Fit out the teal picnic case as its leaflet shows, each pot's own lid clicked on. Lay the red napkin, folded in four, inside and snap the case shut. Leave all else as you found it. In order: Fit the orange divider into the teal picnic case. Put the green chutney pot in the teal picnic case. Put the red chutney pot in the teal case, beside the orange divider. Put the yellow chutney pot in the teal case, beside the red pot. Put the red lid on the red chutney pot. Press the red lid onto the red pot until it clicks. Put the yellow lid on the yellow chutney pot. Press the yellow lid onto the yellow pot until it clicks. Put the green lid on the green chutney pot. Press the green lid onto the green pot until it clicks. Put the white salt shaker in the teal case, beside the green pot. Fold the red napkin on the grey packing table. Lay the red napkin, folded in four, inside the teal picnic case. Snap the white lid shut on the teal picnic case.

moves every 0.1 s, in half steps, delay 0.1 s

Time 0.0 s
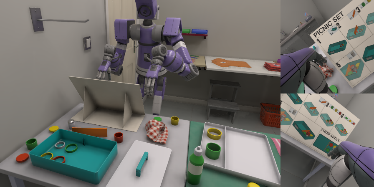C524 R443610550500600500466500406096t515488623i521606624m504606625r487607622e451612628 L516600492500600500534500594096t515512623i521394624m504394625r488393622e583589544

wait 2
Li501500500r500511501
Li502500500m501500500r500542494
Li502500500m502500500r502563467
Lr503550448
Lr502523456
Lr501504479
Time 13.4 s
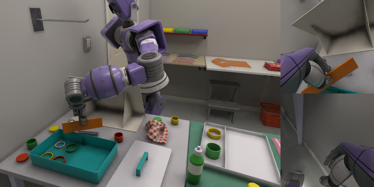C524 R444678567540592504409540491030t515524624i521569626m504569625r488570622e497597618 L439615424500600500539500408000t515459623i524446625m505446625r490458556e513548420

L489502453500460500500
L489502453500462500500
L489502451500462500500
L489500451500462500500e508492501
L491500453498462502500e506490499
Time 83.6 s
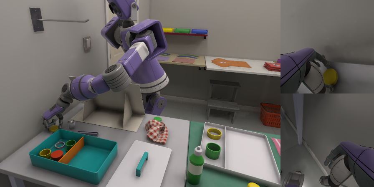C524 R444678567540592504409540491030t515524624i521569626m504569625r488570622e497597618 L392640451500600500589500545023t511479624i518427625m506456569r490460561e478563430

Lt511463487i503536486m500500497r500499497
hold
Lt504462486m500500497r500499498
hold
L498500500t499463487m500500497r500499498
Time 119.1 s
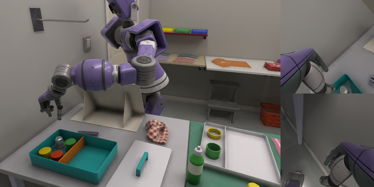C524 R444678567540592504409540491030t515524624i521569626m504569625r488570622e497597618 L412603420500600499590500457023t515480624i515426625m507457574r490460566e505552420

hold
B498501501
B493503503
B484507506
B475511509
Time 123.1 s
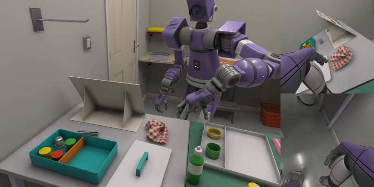C524 R550678576538592515415540467030t515524624i521569626m504569625r488570622e588597639 L560603426500600499599500483096t515511623i524396625m506394625r490460566e649552451

R490484490496500499500 L493504503500492500500t500488501i500508500m500509500
R480464478492500500500 L487510506500484500500t500484501i500511500m500512500
R466444465488498500500 L480516506500474500500t500487500i500510499m500512500
R458430455484498499500 L474520507500468500500t500487500i500510500m500512500
R452422450482498499500 L470520509500464500500t500486500i500513500m500512500
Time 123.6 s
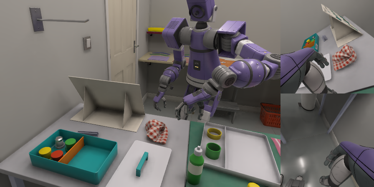C524 R545669571538592509415538464030t515524624i521569626m504569625r488570622e586598639 L557606427501600500600499497071t515494624i524409625m506408625r490460566e649553451

R451420448482498499500 L468522510500462502500t500492500i500513500m500512500
R449418446480498498500 L468522510500462502500t500495500i500511500m500512500
R449418446480498498500 L468522510500462500500t500497500i500505500m500505500
R451418446482496499500 L470522511500462500500i500503500m500504500
R451418446482496499500 L470524511500460500500t500501500i500501500m500501500
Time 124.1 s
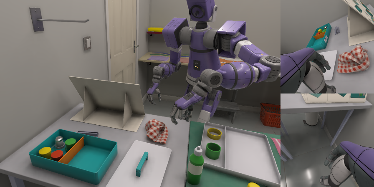C524 R533648556539592494416532457030t515524624i521569626m504569625r488570622e575602636 L548611429500600500595500530044t515483624i523425625m506423625r490460566e645555451

R452418444480498498500 L468524510500460500500t501496499i500504499m500504499r500500499
R456418441478498498500 L468522510500460500500t500499500i500501500m500501500r500499500
R463422436478498498500 L470522509500460502500t500496500i500502500m500502500
R473422428476498497500 L470522511500460502500t500500501i500498501m500499501r500500501e456520506
R484428424474498497500 L470524509500460500500
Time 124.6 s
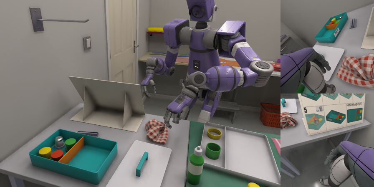C524 R522627540540589478418525449030t515524624i521569626m504569625r488570622e559609624 L540617432500600500579500562038t515480624i523427625m506426625r490459566e636562452

R493430417472498495500 L468528510500460500500t500501500m500499500
R504440415472496495500 L472542509500464500500
R516442407471496494500e484512434 L474550509500468500500
R521448408471498494500e476504453 L483552505500478500500
R526450407469498492500e468498463 L493544505
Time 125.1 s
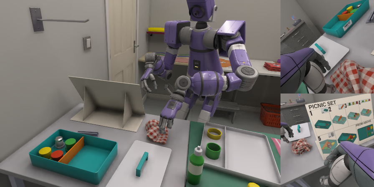C524 R523609515545578457420514441030t515524624i521569626m504569625r488570622e550612604 L533629434500600501554500584040t515480624i523426626m506425625r490460566e622570456

R528452408469496494500e470496466 L498524502498498500500
R529454410471496494500e470494466
R527456411471498492500e468492467 L500502500
R523462423475498493500e476492467
R517470440480498496500e489496470
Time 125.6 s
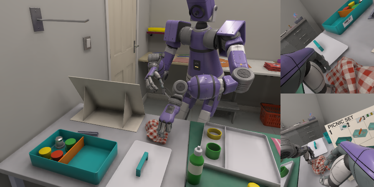C524 R530596491551562441423503437030t515524624i521569626m504569625r488570622e542611595 L532632435500600500553500585040t515480624i523426626m506425625r490460566e621572457

R514478458486500497500e492496480
R506490479492500499500e493498493
Re496500499
R500500500
hold
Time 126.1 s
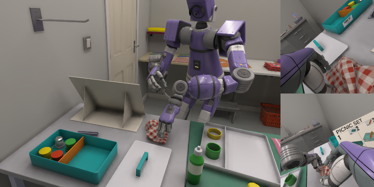C524 R532593486552557437423500436030t515524624i521569626m504569625r488570622e541610592 L532632435500600500554500584040t515480624i523426626m506425625r490460566e621572457

hold
hold
hold
L498500498
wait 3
L500512502
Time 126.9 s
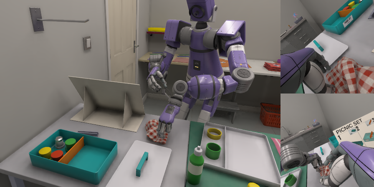C524 R532593486552557437423500436030t515524624i521569626m504569625r488570622e541610592 L532632434500600500553500584040t515480624i523426626m506425625r490460566e621572457

L500524502
L500534502
L498534500
L498528500
L500522500
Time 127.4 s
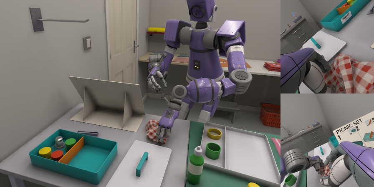C524 R532593486552558437423500436030t515524624i521569626m504569625r488570622e541610592 L532638434500600500553500585040t515480624i523426626m506425625r490460566e620574459

L500512500
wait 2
Lt500497500i500504499m500503500
Lt500495500i500506499m500505500
Li500506500
Lt500495500m500505500
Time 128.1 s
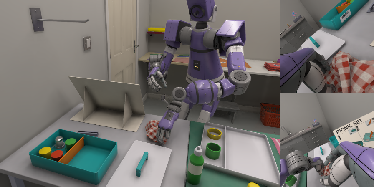C524 R532593486552557437423500436030t515524624i521569626m504569625r488570622e541610592 L532640435500600500554500584034t515478624i523430625m506429625r490460566e619575460

Lt500496500i500504500m500505500
Lt500496500i500505500
Lt500495500i500505500m500505500
Lt500495500i500505500m500505500
Lt500495500i500505500
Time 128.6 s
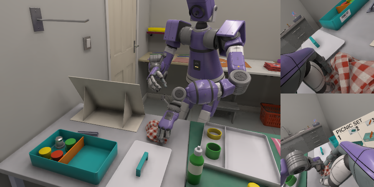C524 R532593486552557437423500436030t515524624i521569626m504569625r488570622e541610592 L532640435500600500554500584024t515474624i523436626m506435625r490460566e619575460

Lt500495500i500505500m500505500
Lt500495500i500505500m500505500
Lt501494500i500506500m500505500
Lt501494500i500506500m500505500
Lt501494500i500506500m500505500
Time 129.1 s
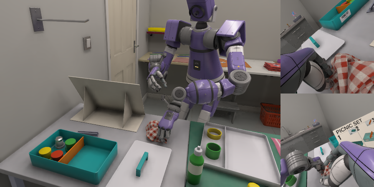C524 R532593486552557437423500436030t515524624i521569626m504569625r488570622e541610592 L532640435500600500554500584010t514468625i524444626m506443625r490460566e619575460

Lt500493499i500506499m500505500
Lt500492499i500506498m500506499
Lt500497499m500507499
L502506500t501492498i499503499m500504498r500500499
Lt501485495i498506498m499507496r500500497
Lt502478493i497508497m499509495
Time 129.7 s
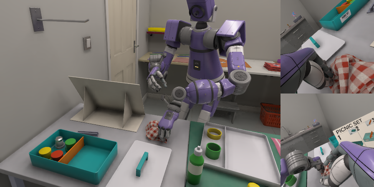C524 R532593486552557437423500436030t515524624i521569626m504569625r488570622e541610592 L532640434500600499554501584001t515466625i524451625m507447627r490460566e619575460

Lt502478493i497509497m499510495r500500497
Lt503479493r500500497
Lr500500497
Lt503480492m499510495r500500497
Lr500500497
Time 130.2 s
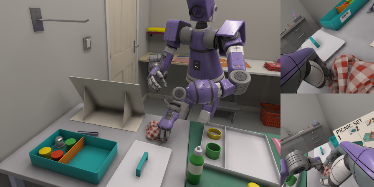C524 R532593486552557437423500436030t515524624i521569626m504569625r488570622e541610592 L532640435500600500554500584000t514462625i524452625m506448626r490460561e619575460

hold
Li497508497r500499498
L502502498r500499498
L506484501t504480493
L511460504500502500500r500499499e519478485
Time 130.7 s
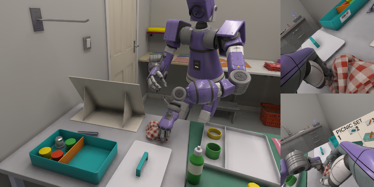C524 R532593486552557437423500436030t515524624i521569626m504569625r488570622e541610592 L532640435500600500554500584000t513462625i525453625m506448626r490459557e619575460

L515430505500506500500e529464477
L519412508500508500500r499499499e533458476
R500502500 L522400510502510500500r499499499e535456476
L524396511502510500500e535454478
L526396513500510498500e532454480
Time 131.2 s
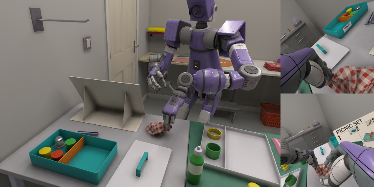C524 R532593485552557437423500436030t515524624i521569626m504569625r488570622e541610592 L537617437499600500559501581000t513461625i525453625m506448626r489457556e628565453

L528398513500510498500e530454483
L532396514500510500500e534454484
L536398515502512500500
L539398518502514498500
L539400520500514498500
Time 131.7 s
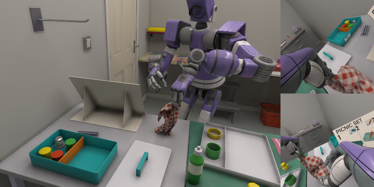C524 R532593485552557437423500436030t515524624i521569626m504569625r488570622e541610592 L545593440499600500566501575000t513461625i525453625m506448626r489457555e636556450

L541402520500514500500
L543402520500514500500
L541410518502512498500
L535420517502510498500e522460500
L526438511502508500500
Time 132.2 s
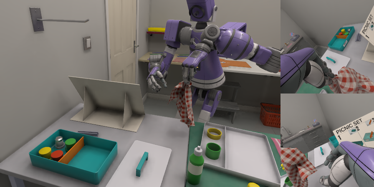C524 R532593485552557437423500436030t515524624i521569626m504569625r488570622e541610591 L556568445500600500574500567000t513461625i525453625m506448626r489457555e644545449

L517458507500506500500
L509480504500504498500
hold
hold
hold
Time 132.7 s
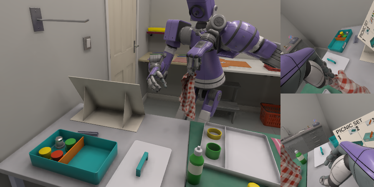C524 R532593485552557437423500436030t515524624i521569626m504569625r488570622e541610592 L559561447500600500577500564000t513461625i525453625m506448626r489457555e647540449

hold
hold
Ri500501500
Rt500494501i500507502m500503501r500497499
Rt500483502i501517502m500514502r501484490
